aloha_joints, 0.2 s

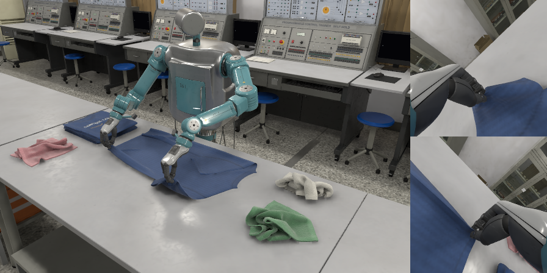R joints 35 24 -34 103 10 -76 37, 563 -175 834, 10 0 -100, 100 0 10, 0, tips 16 38 124, 21 51 126, 3 46 125. L joints 84 45 -90 70 58 -42 40, 676 324 882, 8 0 -100, -100 0 -8, 0, tips 14 -38 125, 21 -50 125, 4 -46 125. Torso joints 287. Base. Camera 1518 1115 1598, -73 -54 -42, -59 81 0
[1.473, 0.782, -1.569, 1.226, 1.006, -0.733, 0.703, 0.00, 0.014, -0.038, 0.125, 0.021, -0.050, 0.125, 0.004, -0.046, 0.125, 0.610, 0.414, -0.598, 1.791, 0.174, -1.326, 0.651, 0.00, 0.016, 0.038, 0.124, 0.021, 0.051, 0.126, 0.003, 0.046, 0.125, 0.287, 0.000, 0.000, 0.000]

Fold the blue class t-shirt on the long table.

[1.520, 0.893, -1.594, 1.431, 0.948, -0.788, 0.811, 0.00, 0.020, -0.075, 0.106, 0.018, -0.026, 0.112, 0.005, -0.035, 0.118, 0.586, 0.428, -0.595, 1.851, 0.152, -1.336, 0.668, 0.00, 0.020, 0.072, 0.107, 0.018, 0.028, 0.113, 0.005, 0.036, 0.118, 0.287, 0.000, 0.000, 0.000]
